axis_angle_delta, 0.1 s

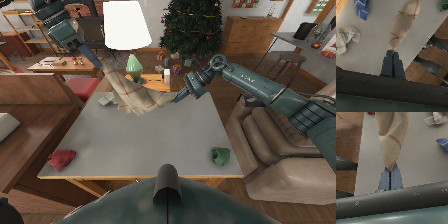R 525 -37 981, -11 72 -68, 99 15 0, 2. L 505 229 1148, 14 -32 -94, -91 -42 0, 2. Base. Head 0 45. Camera 110 0 1320, 71 0 -71, 0 -100 0

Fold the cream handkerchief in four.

right position: 0.2 -1.0 2.7; rotation: -0.98 -0.11 -0.17 8.7; gripper: 0.3
left position: 0.3 1.0 -1.8; rotation: -0.68 -0.29 -0.68 5.2; gripper: 0.3
base: 0.0 0.0 0.0
